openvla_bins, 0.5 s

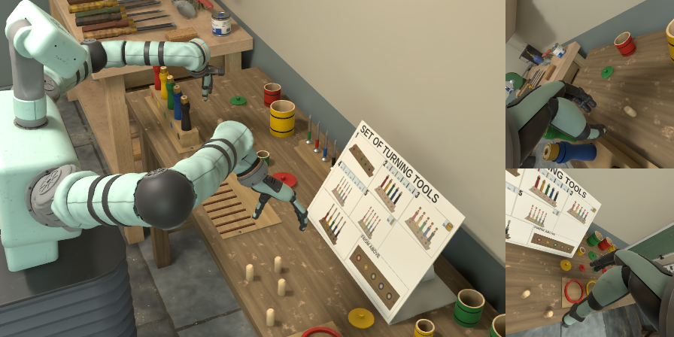R 54 105 1368, 0 81 58, 97 15 -21, 81, tips 13 -10 103, 18 89 104, 3 90 105. L -142 -230 2042, 1 82 57, -9 56 -82, 32, tips 13 -17 105, 20 -62 105, 6 -62 105. Base. Camera 1146, 0 -81 -58

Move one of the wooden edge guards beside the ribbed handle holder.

128 128 128 128 128 128 255 128 128 128 128 128 128 128 128 128 146 153 165 128 69 87 102 128 128 128 128 128 128 128 128 128 128 128 128
